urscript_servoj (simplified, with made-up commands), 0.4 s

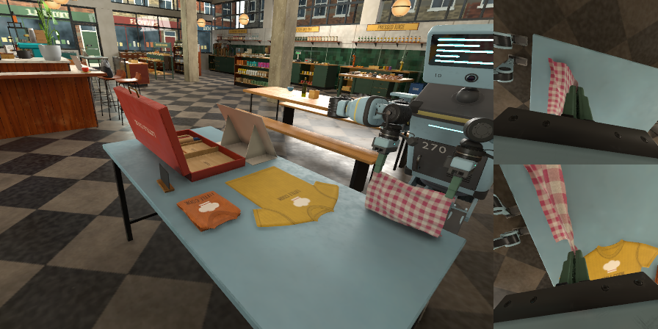R joints 124 32 -83 106 87 -95 -16, 508 -113 192, 15 0 -99, 99 1 15, 2. L joints 126 32 -85 106 -91 94 -15, 507 117 194, 14 0 -99, 99 1 14, 2. Torso joints 361. Base. Camera 1462 234 588, -59 -69 -41, -77 64 4
right: servoj([2.1680, 0.5504, -1.4558, 1.8570, 1.5202, -1.6559, -0.2793])
right: rq_move(250)
left: servoj([2.1966, 0.5588, -1.4831, 1.8550, -1.5911, 1.6429, -0.2621])
left: rq_move(250)
set_torso([0.361])
set_base([0.000, 0.000, 0.0000])

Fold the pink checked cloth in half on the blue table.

right: servoj([2.1279, 0.5111, -1.4870, 1.7190, 1.4960, -1.6246, -0.3774])
right: rq_move(244)
left: servoj([2.1479, 0.5200, -1.5083, 1.7195, -1.6206, 1.6104, -0.3590])
left: rq_move(243)
